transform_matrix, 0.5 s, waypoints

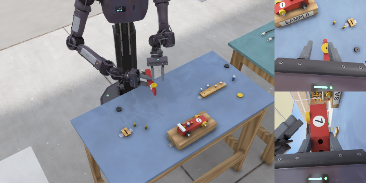R 528 74 130, 50 87 0, 0 0 -100, 44. L 583 108 204, 63 -6 -77, -8 -100 0, 41. Base. Camera 1763 -165 1396, -68 9 -73, 16 99 -3
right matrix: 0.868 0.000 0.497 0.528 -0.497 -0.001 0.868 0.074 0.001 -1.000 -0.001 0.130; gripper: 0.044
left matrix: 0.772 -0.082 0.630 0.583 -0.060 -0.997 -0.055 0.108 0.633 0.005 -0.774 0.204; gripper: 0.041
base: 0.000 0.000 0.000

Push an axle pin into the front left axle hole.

right matrix: 0.868 0.000 0.497 0.527 -0.497 -0.002 0.868 0.075 0.001 -1.000 -0.001 0.130; gripper: 0.034
left matrix: 0.780 -0.024 0.626 0.569 -0.018 -1.000 -0.016 0.223 0.626 0.001 -0.780 0.198; gripper: 0.031
